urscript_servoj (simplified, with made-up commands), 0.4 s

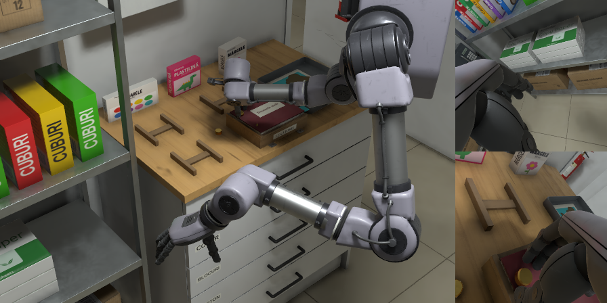R joints 6 3 76 -34 -85 95, 424 -404 76, -1 0 -100, -3 -100 0, 30, tips 14 24 124, 23 70 125, 5 70 125, -12 42 61, -27 39 55. L joints -20 23 123 14 -65 14, 381 348 179, 0 0 -100, -100 0 0, 96, tips 15 12 123, 26 -105 124, 5 -106 125, -16 -106 122, -40 -102 103. Torso joints 781. Base. Camera 66 1365 1239, 18 -79 -59, -98 -22 0
right: servoj([0.1098, 0.0597, 1.3286, -0.5849, -1.4822, 1.6613])
right: rq_move(174)
right: set_thumb([0.014, 0.024, 0.124])
right: set_index([0.023, 0.070, 0.125])
right: set_middle([0.005, 0.070, 0.125])
right: set_ring([-0.012, 0.042, 0.061])
right: set_little([-0.027, 0.039, 0.055])
left: servoj([-0.3448, 0.4024, 2.1463, 0.2407, -1.1307, 0.2380])
left: rq_move(0)
left: set_thumb([0.015, 0.012, 0.123])
left: set_index([0.026, -0.105, 0.124])
left: set_middle([0.005, -0.106, 0.125])
left: set_ring([-0.016, -0.106, 0.122])
left: set_little([-0.040, -0.102, 0.103])
set_torso([0.781])
set_base([0.000, 0.000, 0.0000])

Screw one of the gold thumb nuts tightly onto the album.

right: servoj([0.0319, 0.0765, 1.4037, -0.5699, -1.3321, 1.4799])
right: rq_move(215)
right: set_thumb([0.015, 0.031, 0.124])
right: set_index([0.021, 0.060, 0.126])
right: set_middle([0.005, 0.061, 0.125])
right: set_ring([-0.012, 0.040, 0.066])
right: set_little([-0.027, 0.038, 0.060])
left: servoj([-0.3458, 0.4015, 2.1468, 0.2393, -1.1296, 0.2378])
set_base([0.000, 0.000, -0.0001])
